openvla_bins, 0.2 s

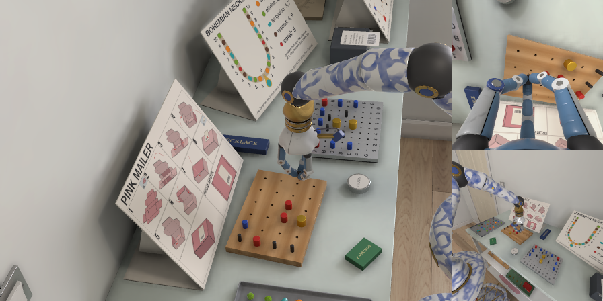R 175 51 1562, 9 73 68, -57 59 -57, 3, tips 0 -8 146, 10 6 146, -8 5 146. Camera 2017, -10 -73 -67

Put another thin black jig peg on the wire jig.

152 107 148 129 131 129 0 128 128 128 128 128 128 128 128 128
